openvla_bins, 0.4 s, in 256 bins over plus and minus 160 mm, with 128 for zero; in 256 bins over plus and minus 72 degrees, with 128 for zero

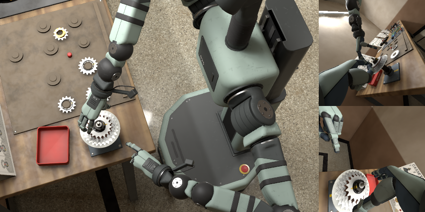R -190 39 1527, -1 36 93, -60 74 -29, 81, tips 13 -11 103, 18 88 105, 3 90 105, -10 90 102. L -67 161 1520, -39 5 92, 69 68 26, 0, tips 27 -65 79, 24 -92 102, 4 -34 54, -8 -32 49. Base. Camera 2453, 1 -37 -93

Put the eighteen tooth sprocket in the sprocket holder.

129 133 126 128 128 128 255 128 128 128 128 128 128 128 128 128 128 128 128 128 128 128 128 128 128 0 128 128 128 128 128 128 128 128 128 128 128 128 128 128 128
